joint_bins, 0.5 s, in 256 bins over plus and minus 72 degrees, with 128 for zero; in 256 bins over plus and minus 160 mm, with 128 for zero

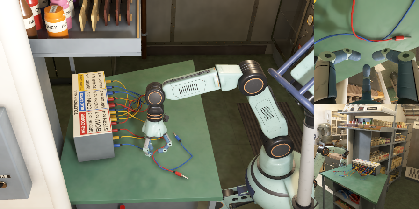R joints -2 9 84 17 73 -120, 496 84 72, 1 28 -96, -45 86 24, 28, tips 0 -22 132, 19 11 133, -19 11 133. Torso joints 82. Base. Camera 534 1001 1112, -4 -76 -65, -100 4 2

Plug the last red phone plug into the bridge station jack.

108 123 139 109 132 76 50 128 128 128 128 128 128 128 128 128 128 128 128 128
